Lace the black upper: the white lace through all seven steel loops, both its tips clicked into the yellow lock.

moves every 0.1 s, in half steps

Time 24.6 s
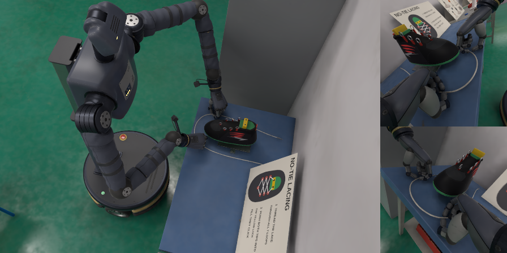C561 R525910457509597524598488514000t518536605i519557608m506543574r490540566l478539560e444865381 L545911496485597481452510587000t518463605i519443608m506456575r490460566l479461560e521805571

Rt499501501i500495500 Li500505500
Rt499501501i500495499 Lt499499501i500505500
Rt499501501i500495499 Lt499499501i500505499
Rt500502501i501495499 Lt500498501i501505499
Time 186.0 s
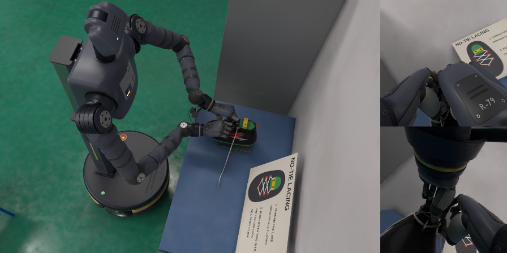C561 R564876454586550494550414493000t518538606i521551608m506545563r490542556l478542551e456868397 L564877460548578461420557516005t518467606i518439607m507457570r490459562l478460556e502852561

Lm500500502r500500502
L497500501m500500502r500500502l500500502
L496496502500498500500m500500502r500500502l500500502
R498500496 L495490504503498499500m500500502
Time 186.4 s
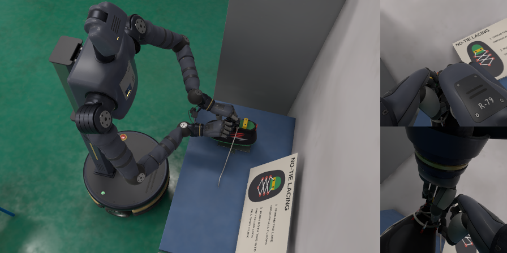C561 R564876454586550494550414493000t518538606i521551608m506545563r490542556l478542551e456868397 L563876460549579462419557515005t517467606i518439607m507457573r490459565l478460559e502852561

R496500488 L493484503503500499500
R495500478501500498500 L493484496
R494500472 L494488487500502500500
R494500472 L495496478
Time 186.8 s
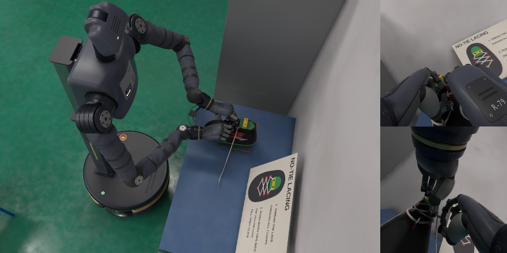C561 R562876449587550494549413493000t518538606i521551608m506545563r490542556l478542551e455868394 L562873459549579462420557516005t517467606i518439607m507457574r490459565l478460559e502851561

R494500475 L497500472502502501500
R494500475e496492476 L495502471e512502474
R494500475501500498500t502509495i500492494r500501500 L493504470
R497498475 L496504469499500502500
